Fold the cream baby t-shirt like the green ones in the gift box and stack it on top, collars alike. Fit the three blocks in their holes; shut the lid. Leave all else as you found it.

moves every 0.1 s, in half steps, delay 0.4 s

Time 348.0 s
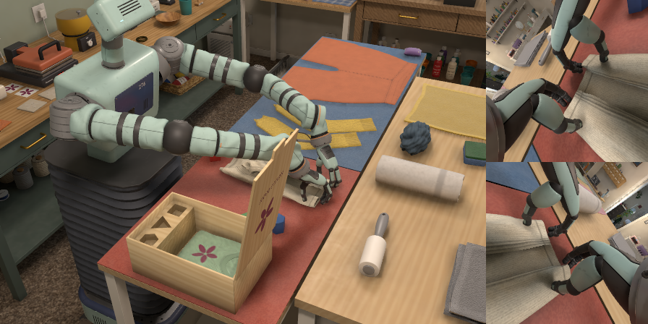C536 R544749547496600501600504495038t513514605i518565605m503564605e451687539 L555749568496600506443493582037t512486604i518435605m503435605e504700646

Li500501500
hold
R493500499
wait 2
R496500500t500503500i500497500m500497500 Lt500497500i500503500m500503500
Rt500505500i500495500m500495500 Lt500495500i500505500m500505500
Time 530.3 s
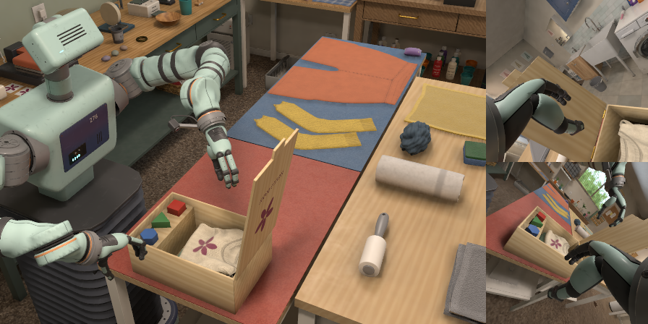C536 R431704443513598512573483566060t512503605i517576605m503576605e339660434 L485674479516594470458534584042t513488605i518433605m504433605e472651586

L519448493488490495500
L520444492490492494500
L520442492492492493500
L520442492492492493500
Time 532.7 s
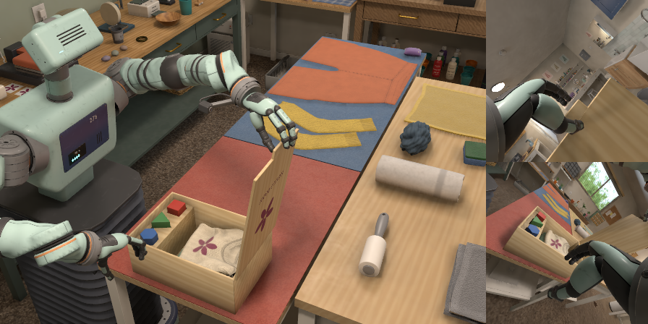C536 R431704443513598512573483566060t512503605i517576605m503576605e339660434 L513643462538581455448559562042t513488605i518434605m504434605e452648558

L496506509i500505500m500505500
L495508507t500496500i500505500m500505500
L495510507t500496500i500504500
L495512507t500499500i500501500m500501500
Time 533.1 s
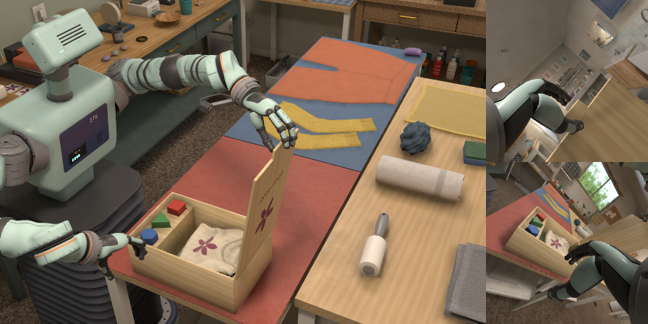C536 R431704443513598512573482566060t512503605i517576605m503576605e339660434 L513643462538581455448559562038t513486605i518436605m504436605e453649558

L495512507t500494499i500504499m500502499
L495510507t499499500i500501500m500501500
L495508507t500495499i500504499m500502500
L495506507t500494499i500504500m500502500e504498503
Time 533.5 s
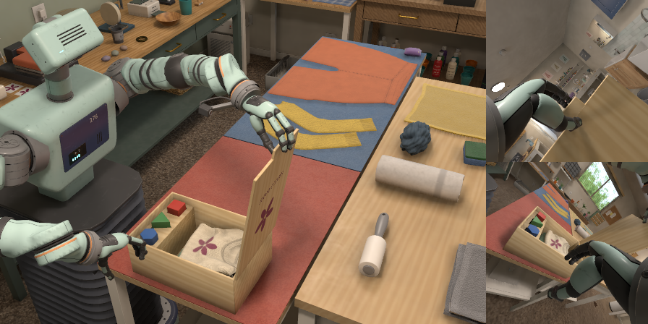C536 R431704443513598512573483566060t512503605i517576605m503576605e339660434 L512646462538581455448559562028t513482605i518441605m504441605e456649561

L497504506t499500500i500499500m499500500
Lt499501500
Lt499502500m500499500
Li500501500
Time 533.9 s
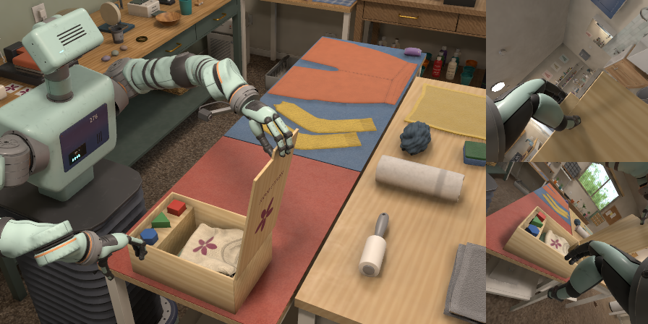C536 R431704443513598512573483566060t512503605i517576605m503576605e339660434 L512648463538581455448559562023t513478604i518443605m504443605e458650563

hold
Lt500501501i500502500
hold
L495498507
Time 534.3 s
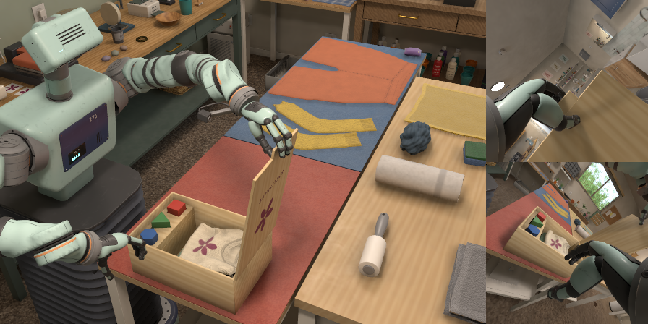C536 R431704443513598512573483566060t512503605i517576605m503576605e339659434 L512649463538581455448559562024t513479604i518441605m503442605e459649564

hold
Li500502500
hold
Lt500499500
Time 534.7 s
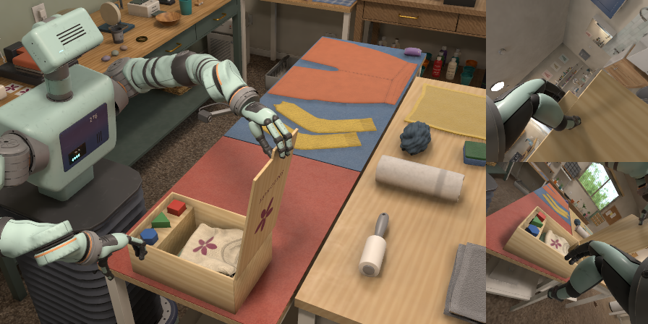C536 R431704443513598512573483566060t512503605i517576605m503576605e339659434 L511649463538581455448559562025t513480605i518442605m504442605e459649564

Lt500499499
L491496509i500503499
L484494513
L481492515497500499500
L477494516497502499500t500499500
L473494518499502498500
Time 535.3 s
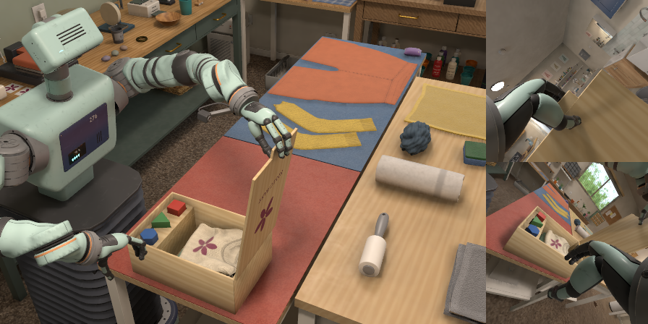C536 R431704443513598512573483566060t512503605i517576605m503576605e339659434 L511649463538581455448559562025t513480605i518442606m504442605e460649565

L470492520499502498500i501500500
L468492521
L466492522497502499500i500499500
L465494523497504499500
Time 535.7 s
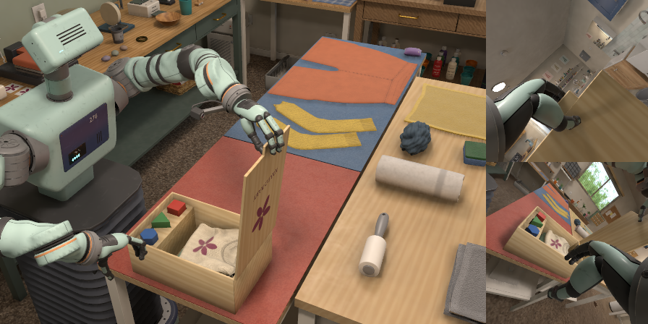C536 R431704443513598512573483566060t512503605i517576605m503576605e339659434 L506648466538580454449560562023t513479604i518444605m504442605e463647571

L465496523e507488526
L465498523499502498500
L464498521499502498500
L465498520497502499500
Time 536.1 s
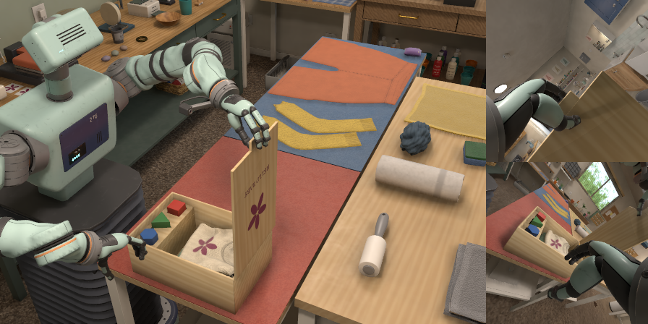C536 R431704443513598512573482566060t512503605i517576605m503576605e339659434 L499647470538579452451561562023t513479604i518443605m504442605e466645578

L468498521497502499500
L468500521500504500500
L469500518
L473502517499502498500
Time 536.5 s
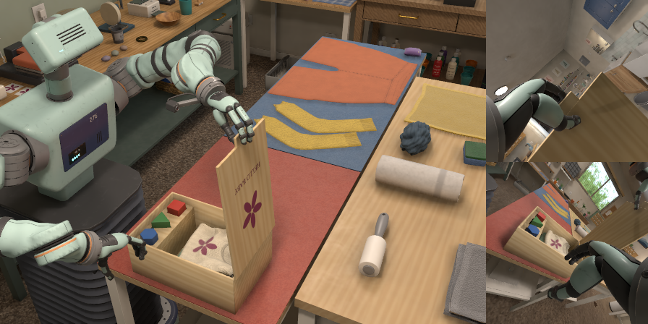C536 R431704443513598512573482566060t512503605i517576605m503576605e339659434 L492647473539578450452563561024t513479604i518443605m504442605e467643583

L476502515
L481502515
L484500513498502501500
L490498507
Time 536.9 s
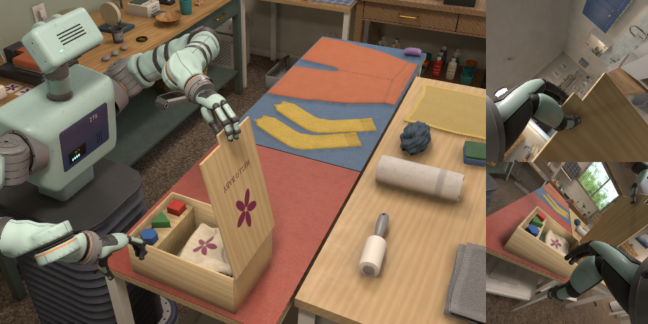C536 R431704443513598512573483566060t512503605i517576605m503576605e339659434 L485648477538577449454564562024t513479604i518443605m504442605e468642587

L496498505500500500500
hold
hold
hold
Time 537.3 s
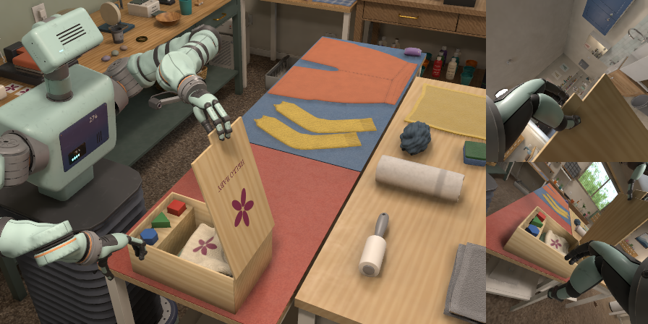C536 R431704443513598512573483566060t512503605i517576605m503576605e339659434 L482649479538577448455564562024t513479604i518443605m504442605e469642589

hold
L501496502
hold
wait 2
L493498508
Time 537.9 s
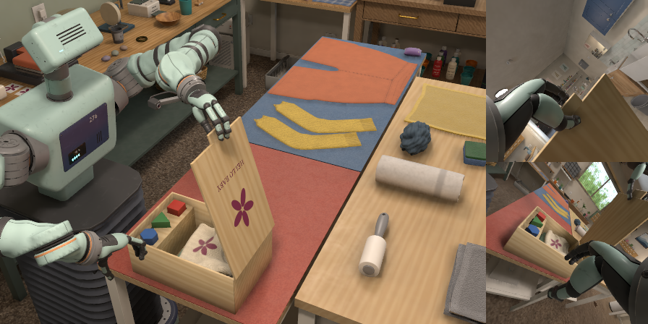C536 R431704443513598512573483566060t512503605i517576605m503576605e339659434 L482649479538577448455564562024t513479604i518443605m504442605e469642589

L484500513499502498500
L478502514
L476504515498502501500e500496509
L475504517498504501500
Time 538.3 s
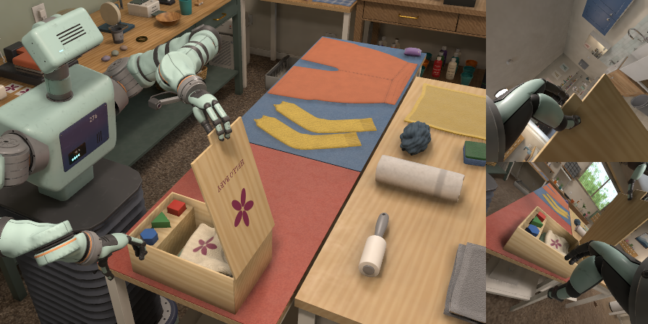C536 R431704443513598512573483566060t512503605i517576605m503576605e339659434 L482649479538577448454564562024t513479604i518443605m504442605e469642589

L475504517499504498500
L473508517
L469510518500504500500
L468510521497504499500
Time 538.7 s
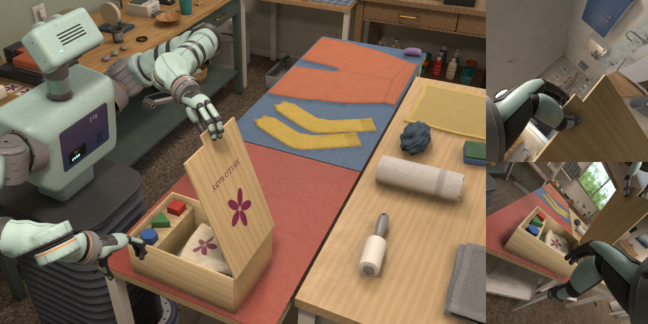C536 R431704443513598512573483566060t512503605i517576605m503576605e339660434 L477650481537576447456565562024t513479604i518443605m504442605e469641592

L468512521497504499500
L465514520500504500500
L465516520500506500500
L466518522497506499500
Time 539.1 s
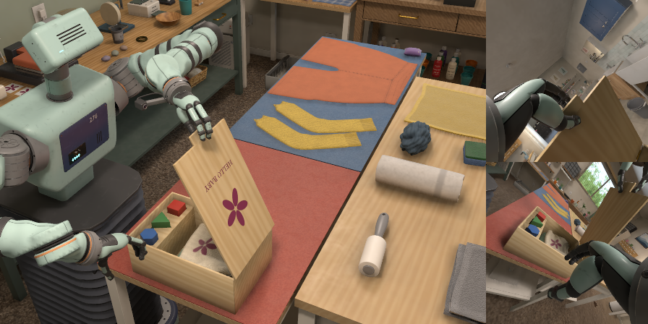C536 R431704443513598512573482566060t512503605i517576605m503576605e339660434 L471652485537575445458566562024t513479604i518443605m504442605e470641594

L465520523497504499500e503502510
L465522523499504498500
L464524521499506498500t499500500
L464526521497506499500
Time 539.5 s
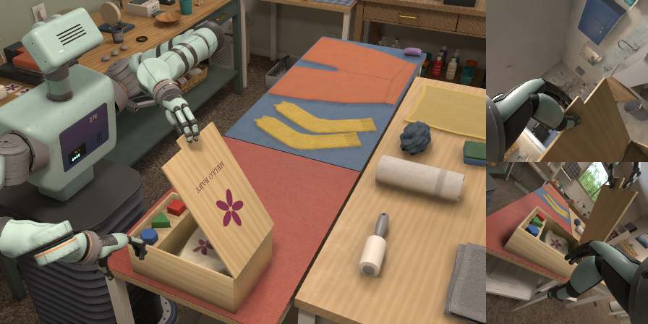C536 R431704443513598512573482566060t512503605i517576605m503576605e339660434 L463657489535574442461567563024t513479604i518443605m504442605e471643597

L465528523497506499500
L465532523500506500500t500499500
L466532522500506500500
L467534519497508499500
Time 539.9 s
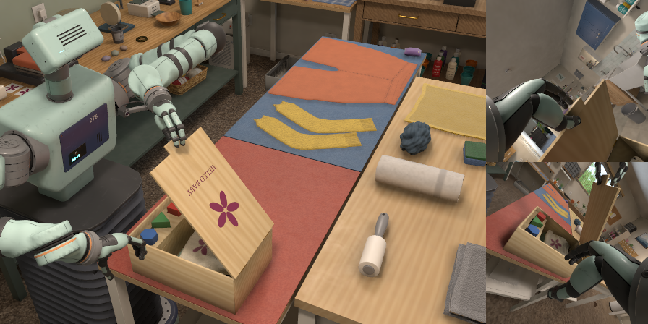C536 R431704443513598512573483566060t512503605i517576605m503576605e339660434 L456662493534573440465569563024t513480605i518443605m504442605e472644598

L467536519497508499500t500498500
L470536520497508499500e506520495
L472538519497508499500i500499501
L471538517496506497500
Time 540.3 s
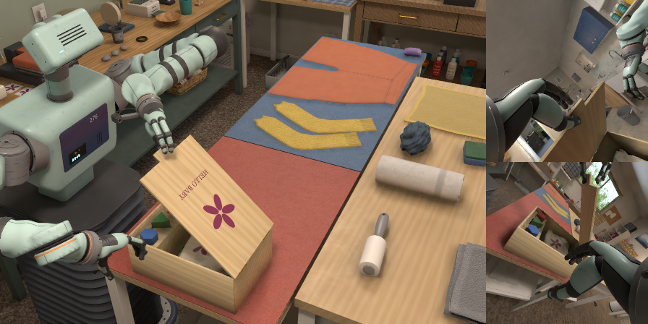C536 R431704443513598512573483566060t512503605i517576605m503576605e339660434 L448670497531572437468570564025t512480605i518443605m504442605e474648598

L474540516496506497500
L478540514497506499500
L481542515497504499500e507534487
L481542515497504499500
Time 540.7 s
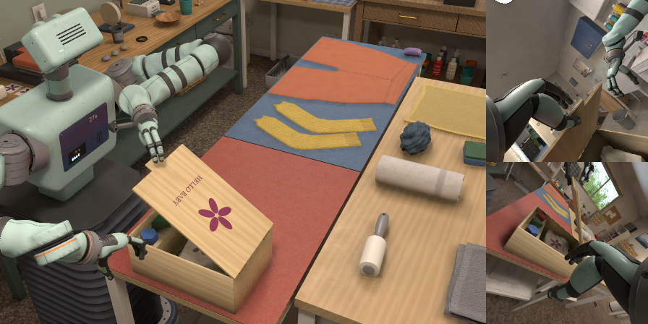C536 R431704443513598512573483566060t512503605i517576605m503576605e339659434 L442679500528570434472572564024t513479605i518442606m504442605e476653596

L481540512497504499500
L485540510497504499500
L488540511495502498500
L487538509t500498499e506542490
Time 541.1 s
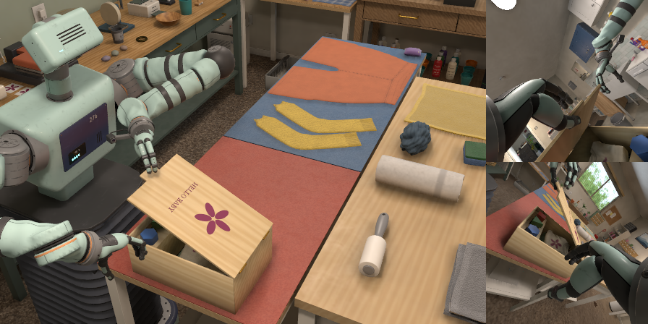C536 R431704443513598512573483566060t512503605i517576605m503576605e339659434 L437689503527568431476574563024t513479605i518442606m504442605e477661593

L490536507496500497500e501536488
L490534507496500497500e503534492
L492532506495500498500
L494530505t499500500
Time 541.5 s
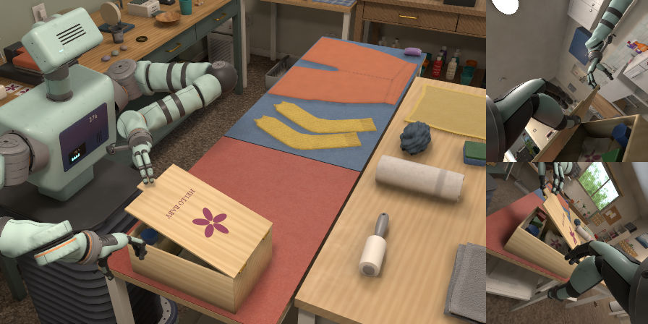C536 R431704443513598512573483566060t512503605i517576605m503576605e339660434 L434698504526565429477576561024t513479605i518442606m504442605e479672591

L497528506497500499500
L496526505497500499500
L496522505497500499500e498520496
L496520505497500499500e498514496
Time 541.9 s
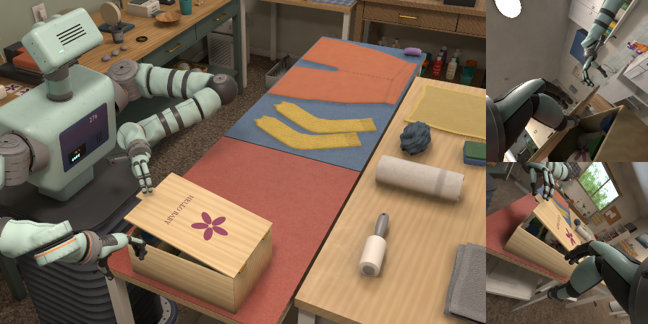C536 R431704443513598512573483566060t512503605i517576605m503576605e339660434 L433706505527563427478578559023t513478604i518442606m504442605e479681589

L497516504497500499500
L497510504
hold
Lt499500500
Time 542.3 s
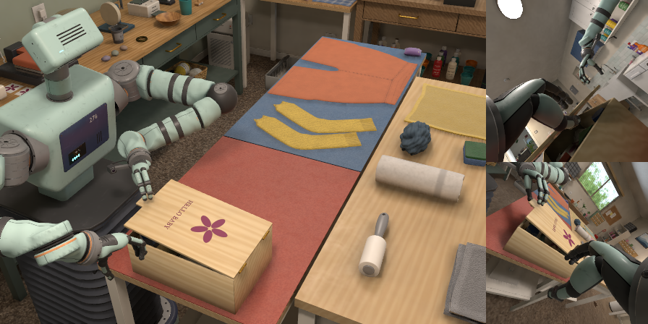C536 R431704443513598512573483566060t512503605i517576605m503576605e339660434 L432711505527561426479579557024t513479604i518442606m504442605e478686588

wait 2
L499498503
L499500503
L499504503499500498500t499499500
L499504503
L499504503
